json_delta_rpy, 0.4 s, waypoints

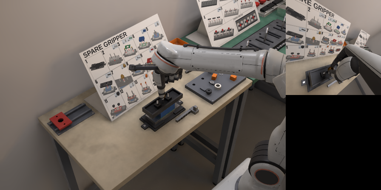R 507 63 130, 1 0 -100, 72 -69 1, 2, tips 21 50 177, 22 82 178, 9 64 89, -15 60 80, -31 59 73. Base. Camera -168 690 942, 58 -46 -67, -65 -76 -4

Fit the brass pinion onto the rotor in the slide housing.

{"arm": {"position": {"x": -3.2, "y": -2.4, "z": -4.0}, "rotation": {"roll": 0.5, "pitch": -0.3, "yaw": 0.0}, "grip": 0.00, "thumb": {"thumb_x": 0.9, "thumb_y": 10.5, "thumb_z": -2.9}, "index": {"index_x": 2.0, "index_y": -9.6, "index_z": -3.1}, "middle": {"middle_x": -0.1, "middle_y": -0.1, "middle_z": -0.2}, "ring": {"ring_x": 0.6, "ring_y": -0.3, "ring_z": 0.4}, "little": {"little_x": 1.0, "little_y": -0.4, "little_z": 0.4}}, "base": {"forward": 0.3, "left": -0.1, "turn_left": 0.0}}
